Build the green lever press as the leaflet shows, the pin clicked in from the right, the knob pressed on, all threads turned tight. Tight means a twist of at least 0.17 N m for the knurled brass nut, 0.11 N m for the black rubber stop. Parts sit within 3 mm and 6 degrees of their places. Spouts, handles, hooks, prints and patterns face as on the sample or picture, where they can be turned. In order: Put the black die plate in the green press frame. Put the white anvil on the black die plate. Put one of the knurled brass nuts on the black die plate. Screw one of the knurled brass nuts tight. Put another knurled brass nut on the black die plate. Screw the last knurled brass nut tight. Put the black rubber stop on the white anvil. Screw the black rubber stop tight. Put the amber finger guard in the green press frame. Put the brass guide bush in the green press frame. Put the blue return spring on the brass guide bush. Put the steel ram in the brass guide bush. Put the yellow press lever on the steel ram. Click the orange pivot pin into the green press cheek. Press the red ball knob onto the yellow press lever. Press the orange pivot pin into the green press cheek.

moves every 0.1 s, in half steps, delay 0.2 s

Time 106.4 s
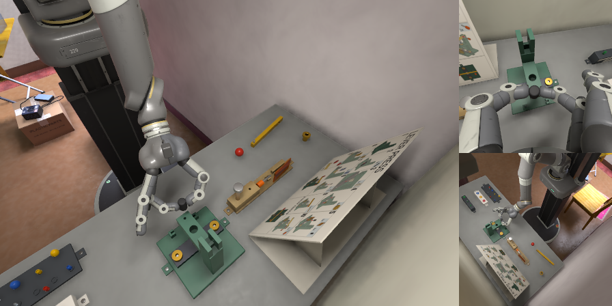C549 R471629316532567433410499456014t500478657i530597676m500516659r470602674e447484359

R504508499
hold
hold
hold
hold
R500502500
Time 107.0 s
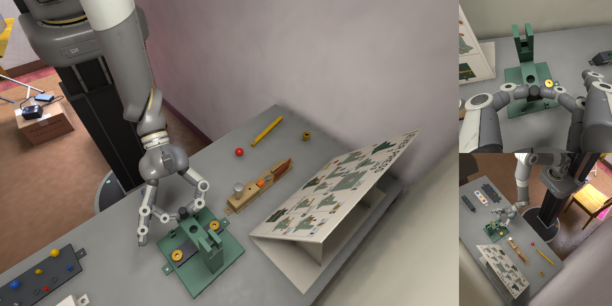C549 R472631315533567433410500456014t500478657i530597676m500516659r470602674e448486358

R500504497500500497500
R500504497
R499504499
R499504501
R499504501
R500504500
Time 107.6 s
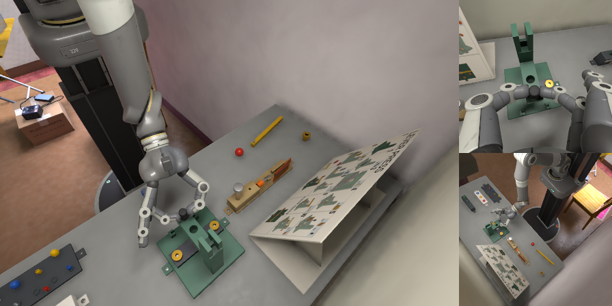C549 R472632314534566433410501456014t500478657i530597676m500516659r470602674e448487356

R500504500
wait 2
Rt500504498m500495498r500503498
Rt500500501m500499500r500501500
Rt500498500m500501500
Rt500497500m500502500r500501499
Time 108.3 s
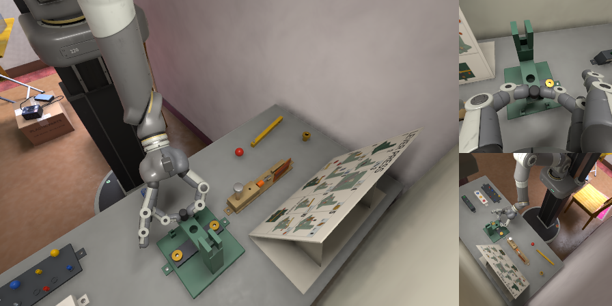C549 R472633315534566433410501456015t500478658i530597676m500516660r470601675e448488356

Rt500496499m500503499
Rt500495500i500508496m500507500r500507496
Rt500497500i500516491r500515490
Rt500499500i500520487r500517488
Rt500501500i500515489r500513490
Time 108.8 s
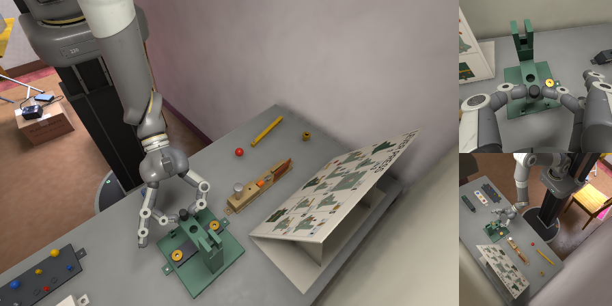C549 R472633315534567433410501456025t500473658i530602674m500522660r470606672e448489356

Ri500509492r500508493
R500500500501496501500i500509492r500505495
R500500500507490504500i500508493r500505496
R500500500514486508500
R503498500520480514500i500506494
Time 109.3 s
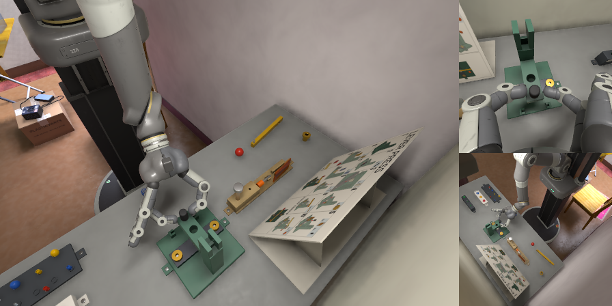C549 R472633315534568435411500454028t500473657i530617663m500524660r470619662e448488356

R500498500520478514500i500503497r500505496
R497498500517482511500i500503497
R504498501511490508500i500503497r500502498
R516498504504496501500i500507494
R514498511501498501500i500507494
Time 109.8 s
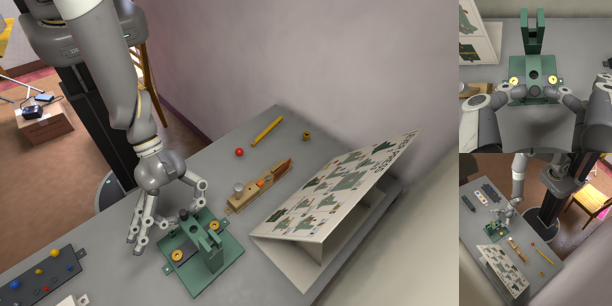C549 R472633315536580452420500440028t500473657i530618663m500524660r470624657e440480356

R500498517504500504500i500505496
R495498526509500506500i500503497
R499500535509500506500
R483500517507500504500m500495498
R449502481504500504500
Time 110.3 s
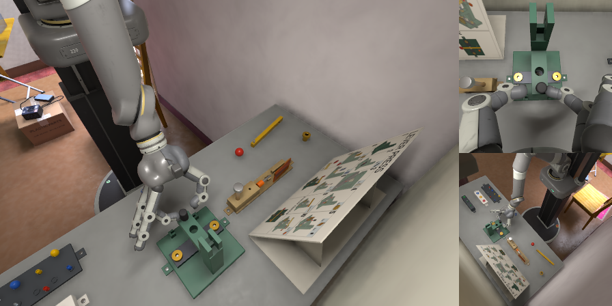C549 R473633319534583456421500439031t500473657i530624658m500528661r470625657e440478358

R448502461500500500500
R490500473496500496500m500499500
R524500478490502493500m500501501
R541498470487500490500t500500501
R536494451486500489500
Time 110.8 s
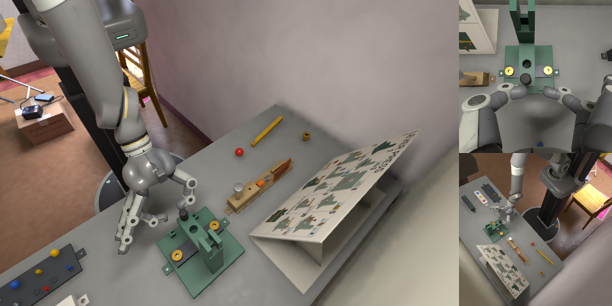C549 R466634317533584457421500439025t500475656i530625657m500524660r470625657e435477355

R529490433486500489500t500494506
R546488441489502492500t500494508
R580488472t500494509
R589486486497504497500t500493510
R542494488506506506500
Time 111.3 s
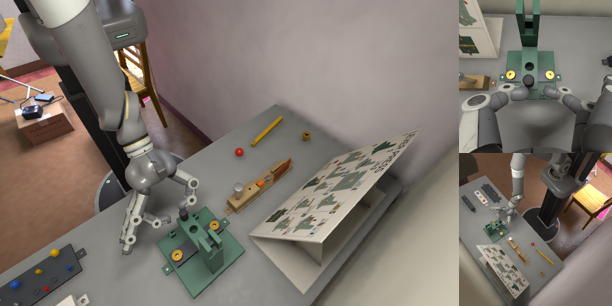C549 R468635317539578451422500438023t500478651i530625656m500524660r470625657e435482351

R480502514511504508500t500499500
R466496523511502508500t500502497e495480514
R478500531511500508500e503480520
R499500538510500507500m500498498e510484521
R485500519509500506500m500496497
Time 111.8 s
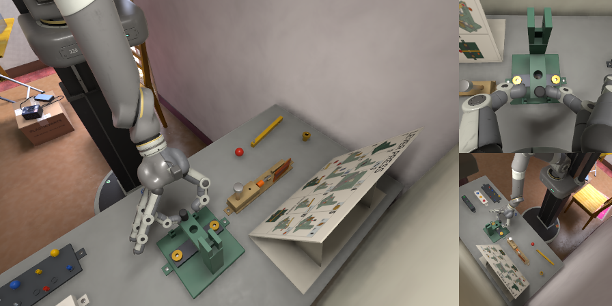C549 R473633318535583455421500439032t500472659i530625656m500527662r470625657e440478357

R449500478m500493497
R450500460500500500500
R493500473496500496500m500500501
R528498480490502493500
R541498470487500490500t500501501
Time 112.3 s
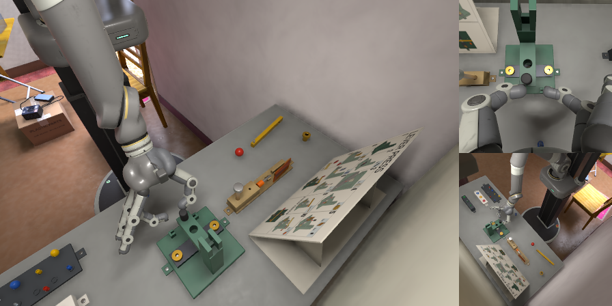C549 R465633317533585458421500439028t500472658i530625656m500524659r470625657e434477355

R537494450486500489500
R515496436487504490500t500500502
R512500473t500502501
R543500525
R549500547501500501500t500502500
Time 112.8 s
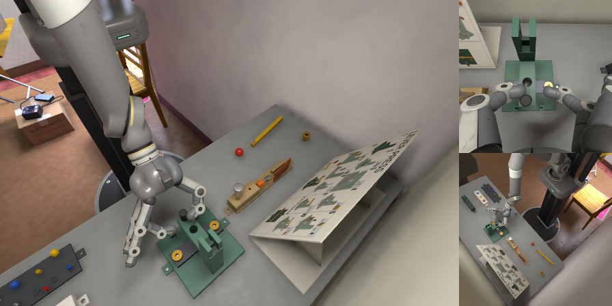C549 R471633309539577450421500439030t500471658i530625656m500524660r470625657e435481352

R512500531503500506500
R478500514507500507500t500500499e499486510
R469500520510500507500e493484510
R479500533511500508500m500498498e497482514
R495500540510500507500m500497498e507484518
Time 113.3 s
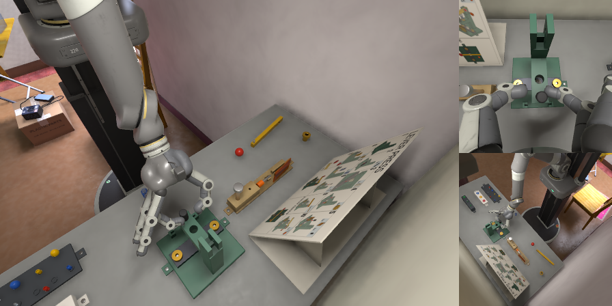C549 R474633316535581453421500439030t500473658i530625656m500527662r470625657e439479356

R483500517507500504500m500495497
R449500478506500503500m500493497
R450500460500500500500
R491500472496500496500m500500501
R527500478490500493500
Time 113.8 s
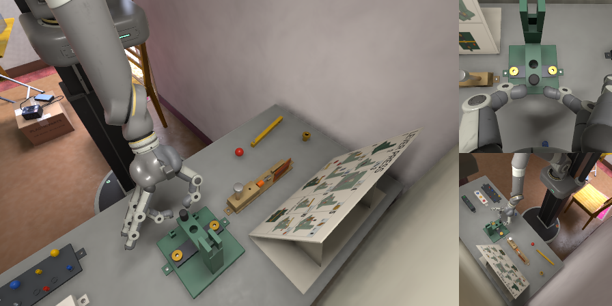C549 R466633318532585458420500439027t500473657i530625656m500524659r470625657e436477356

R541498470487500490500m500501501
R535494450486500489500t500498503
R519494432487502490500t500498504
R517502471493502496500t500502502
R543502525e544506523
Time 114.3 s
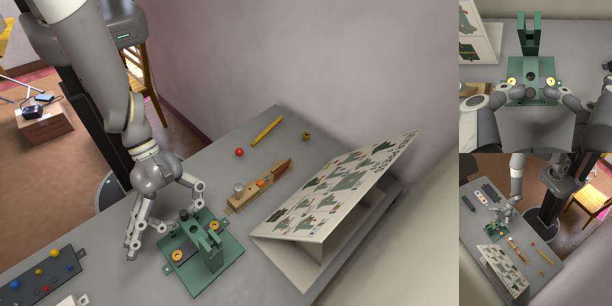C549 R471633312539578451422500438030t500470658i530625656m500524660r470625657e434480352

R549500547501500501500t500502500e547498535
R512500531504502504500t500501499
R476500513509502506500
R466500520513500507500
R478498526510500507500
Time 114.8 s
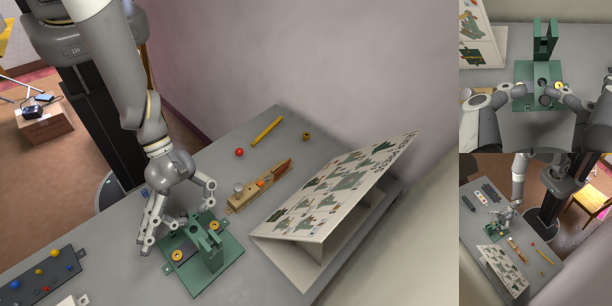C549 R477633315537579451421499439029t500473659i530625656m500526661r470625657e440481355

Rm500498498
Rm500496498
R499500501m500495497
Rm500495497
R500500508501500501500m500495497
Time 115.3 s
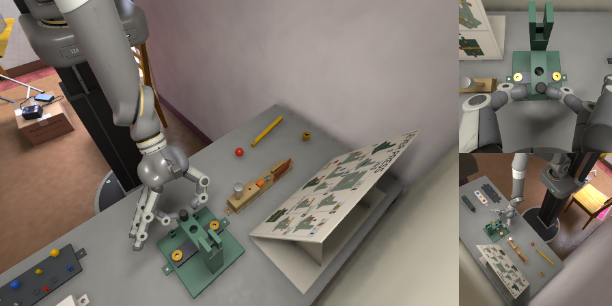C549 R473633318534583455421500439030t500473658i530625656m500527661r470625657e438478356

R500500514503500503500
R494500509m500494498
R490500493
R495500476496498496500m500494498
R512498464489500492500
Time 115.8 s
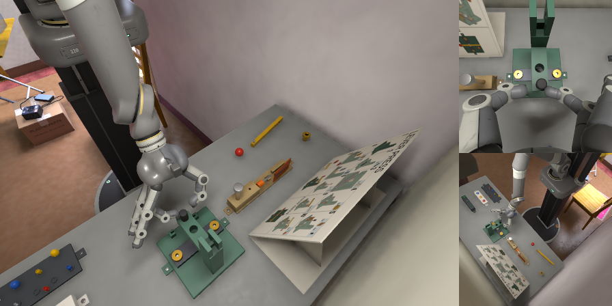C549 R472634320533584456421500439028t500473658i530625656m500525660r470625657e438478357

R524500476489500492500m500502501
R530500495493500496500m500503502
R518498507m500503502
R497500511501500501500m500502501
R485500516507500504500
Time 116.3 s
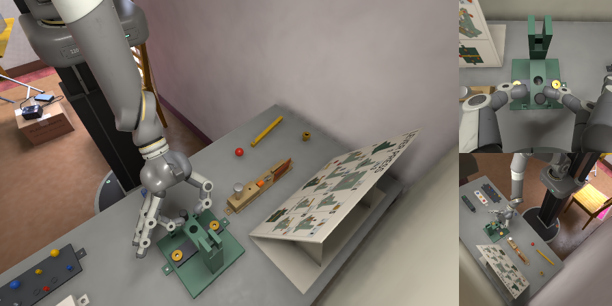C549 R476633314537579451421500439027t500473658i530625656m500524660r470625657e438481354

R482500521510500507500m500499499
R485500524509500506500
R492502526507500504500m500497498
R492502514m500495498
R487500493m500495498
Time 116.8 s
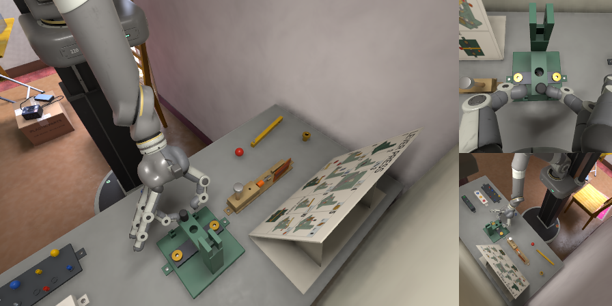C549 R473633319534583456421500439031t500473658i530625656m500528662r470625657e438478356

R494498475494500497500m500495498
R511500466489500492500m500499499e505516489
R524502476489500492500m500501500e513518493
R530500495e517510503
R518498507m500501501e514502508
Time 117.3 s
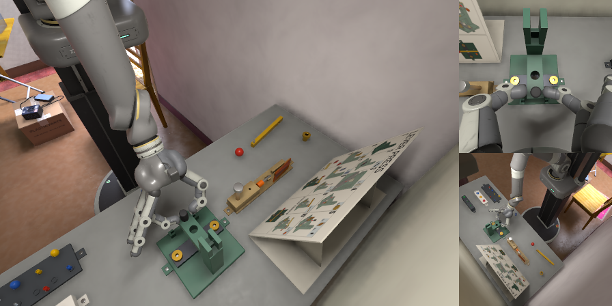C549 R474633314537579452421500439027t500473658i530625656m500523659r470625657e437481354

R497500511501500501500e504498504
R483500514506500503500
R479500522510502507500
R483500526510500507500m500497499
R492502526507500504500
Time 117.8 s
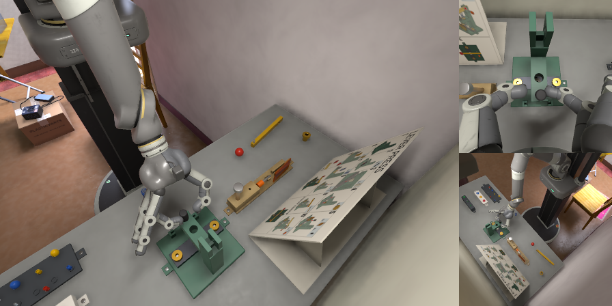C549 R474633316536581453421500439030t500473658i530625656m500527661r470625657e438480355

R493502513m500495498
R489500495
R494500477496500499500m500495498
R511500466490500493500m500499499
R525500474489500492500m500501500
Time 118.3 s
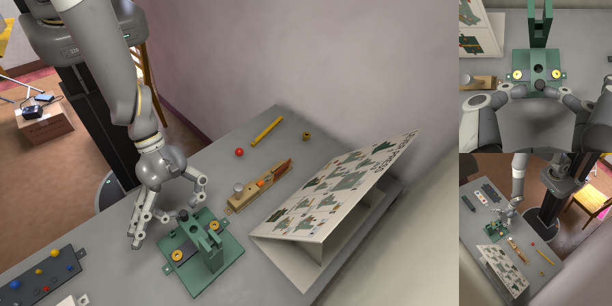C549 R471633317534583455421500439027t500473658i530625656m500523660r470625657e437478355

R528500494491500494500
R517498508497500497500
R497500511503500503500
R485500516507500504500m500499500
R481500523509500506500
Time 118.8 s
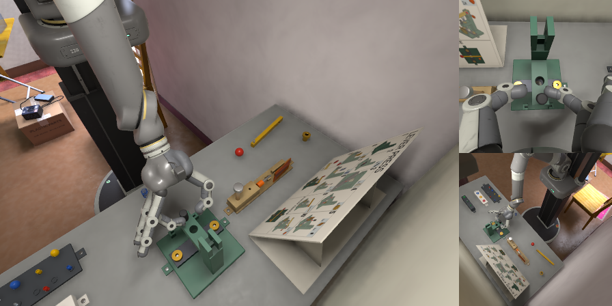C549 R476633315538579451421500439029t500473658i530625656m500526660r470625657e438481354

R483500526509500506500
R492502526507500507500m500496498
R493502513m500495498
R489500495m500495498
R488500480497500497500m500495498
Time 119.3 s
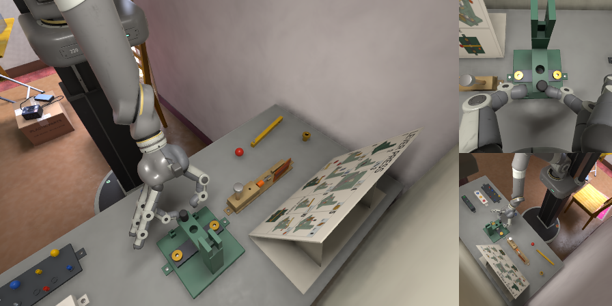C549 R472633320533584456421500439031t500473658i530625656m500528661r470625657e438478356

R500502475494500494500m500498499
R507504482494502494500m500501500
hold
hold
Rm500501501
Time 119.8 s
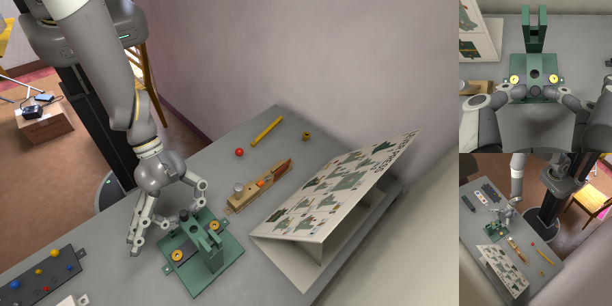C549 R472634315536581454421500439027t500473658i530625656m500523659r470625657e436480354

hold
hold
Rt500504500m500496500
Rt500505500m500495500
Rt500505500m500495500
Rt500504500m500495500
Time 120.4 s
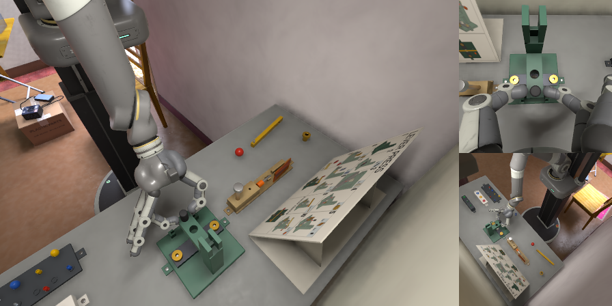C549 R472634315536581453421500439024t500475658i530625656m500523660r470625657e436480353

Rt500503500m500495500
Rt500499499m500499499
Rt500505496i500496504m500489494r500496503
Rt500512492i500493506m500478486r500493506
Rt500517489i500493506m500472481r500493506
Rt500516491i500492506m500474483r500492506
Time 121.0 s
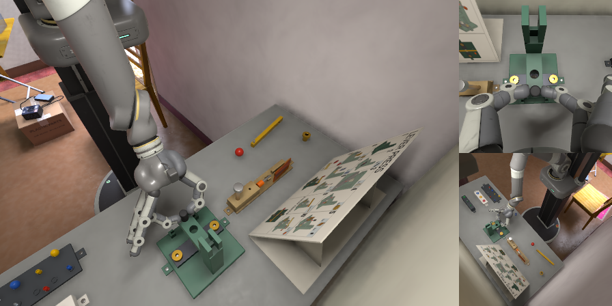C549 R472634315536581453421500439016t500478658i530625657m500518660r470624658e436480353

Rt500518491i500492506m500472483r500492506
Ri500492506r500492506
Ri500492505m500472482r500492505
R500498500t500517490i500492505r500492505
Ri500492505r500492505
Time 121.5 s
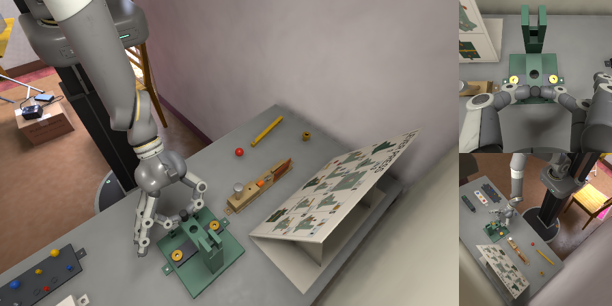C549 R472634315535581453421500439013t500480657i530612667m500517660r470612667e436480354

Ri500492505r500492505
hold
hold
R500496500500514500500e521496518
R497496500500530500500
